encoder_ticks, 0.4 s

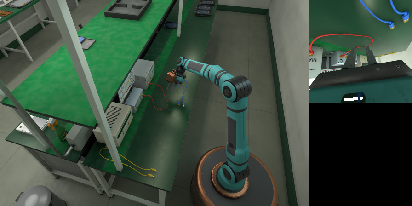R joints 72 18 96 39 85 -122, 403 -620 85, 52 42 -74, -63 77 -1, 30. Camera 628 471 1177, -6 -66 -75, -99 12 -3
2872,2254,3145,2489,3012,655,30

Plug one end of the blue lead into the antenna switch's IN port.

2867,2251,3155,2375,3121,474,30
